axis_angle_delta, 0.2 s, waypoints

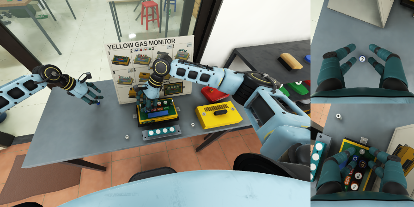R 439 -17 69, -15 42 -89, 94 34 0, 29, tips 19 -23 131, 19 22 131, -19 22 131, -19 -22 131. L 552 214 56, 15 -43 -89, -95 -32 0, 28, tips 19 22 131, 19 -22 131, -19 -22 131, -19 23 131. Base. Head -11 56. Camera 124 -13 550, 55 -11 -83, -19 -98 0

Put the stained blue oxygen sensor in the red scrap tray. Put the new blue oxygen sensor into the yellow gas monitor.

right position: 0.0 0.0 0.0; gripper: 2.9; index: 0.0 0.0 0.0; middle: 0.0 0.0 0.0; ring: 0.0 0.0 0.0
left position: -0.1 0.0 -0.6; gripper: 2.8; index: 0.0 0.0 0.0; middle: 0.0 0.0 0.0; ring: 0.0 0.0 0.0
base: 0.0 0.0 0.0
